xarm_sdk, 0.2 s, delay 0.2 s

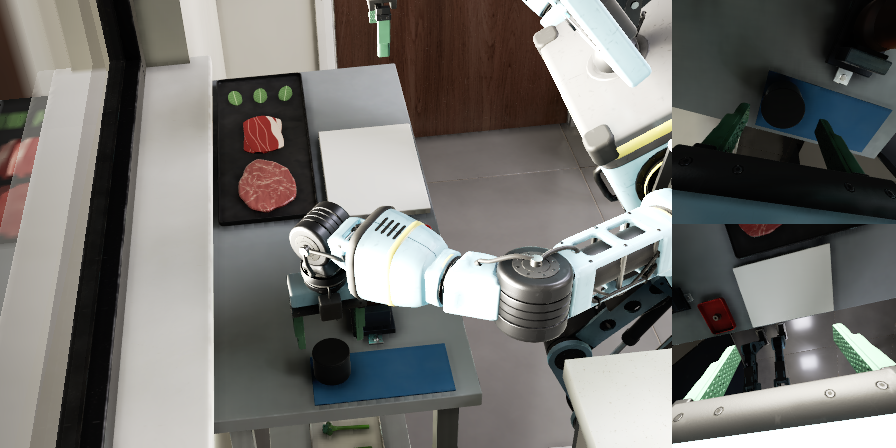R 465 -247 319, 1 0 -100, 0 -100 0, 110. L 613 247 86, 0 -1 -100, -100 -7 0, 78. Camera 656 1341 1235, -4 -76 -65, -99 10 -5
right.set_servo_cartesian([465.1, -247.4, 318.6, -179.8, -0.7, -0.1])
right.set_gripper_position(850)
left.set_servo_cartesian([612.8, 246.5, 85.7, 179.9, -0.5, -85.9])
left.set_gripper_position(606)

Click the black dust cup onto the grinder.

right.set_servo_cartesian([465.3, -247.3, 318.6, -179.8, -0.6, -0.1])
left.set_servo_cartesian([612.7, 247.7, 47.6, 179.9, -0.5, -86.0])
